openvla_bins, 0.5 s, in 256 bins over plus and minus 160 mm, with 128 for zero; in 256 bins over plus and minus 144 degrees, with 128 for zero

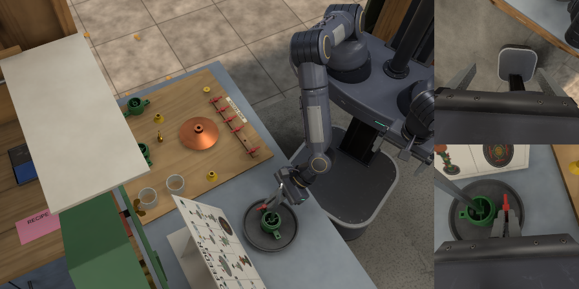R 164 181 1350, -59 61 52, -40 -79 48, 6. L 474 39 1155, 0 52 85, -78 -53 33, 110. Base. Camera 1306, 0 -52 -85

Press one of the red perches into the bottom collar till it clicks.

128 135 140 128 128 128 0 128 128 128 128 128 128 255 128 128 128
